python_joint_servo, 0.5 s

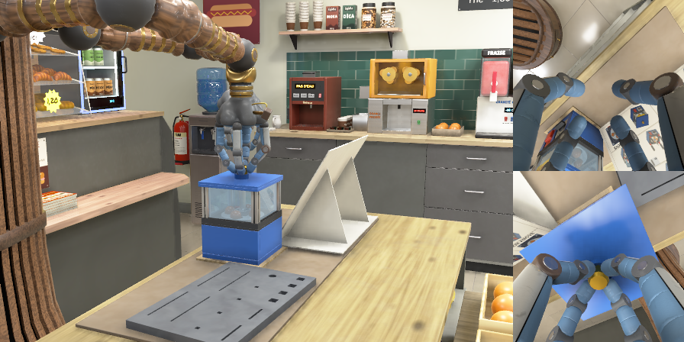R joints 30 92 -102 104 88 -77 -104, 645 -51 243, 0 0 -100, -100 3 0, 19, tips 0 -19 177, 19 -2 178, 1 19 178, -19 1 178. L joints 58 86 -97 120 83 -86 -44, 585 254 260, 0 0 -100, 28 96 0, 56, tips 0 38 179, 38 0 179, 0 -38 179, -38 0 179. Torso joints 517. Base. Camera 890 -1459 493, -14 97 -18, 99 14 -1
right.servo_j([0.519, 1.599, -1.788, 1.813, 1.541, -1.351, -1.821])
right.gripper.move(0.019)
right.move_thumb(0.000, -0.019, 0.177)
right.move_index(0.019, -0.002, 0.178)
right.move_middle(0.001, 0.019, 0.178)
right.move_ring(-0.019, 0.001, 0.178)
left.servo_j([1.017, 1.505, -1.694, 2.093, 1.450, -1.493, -0.767])
left.gripper.move(0.056)
left.move_thumb(0.000, 0.038, 0.179)
left.move_index(0.038, 0.000, 0.179)
left.move_middle(0.000, -0.038, 0.179)
left.move_ring(-0.038, 0.000, 0.179)
torso.move(0.517)
base.move(0.000, 0.000, 0.000)

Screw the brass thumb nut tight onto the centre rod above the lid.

right.servo_j([0.520, 1.601, -1.781, 1.816, 1.543, -1.360, -1.023])
right.gripper.move(0.005)
right.move_thumb(0.000, 0.001, 0.165)
right.move_index(-0.015, 0.004, 0.154)
right.move_middle(-0.003, -0.013, 0.155)
right.move_ring(0.012, -0.003, 0.156)
left.servo_j([1.018, 1.502, -1.688, 2.095, 1.451, -1.500, -0.767])
left.move_ring(-0.037, 0.000, 0.178)
torso.move(0.515)
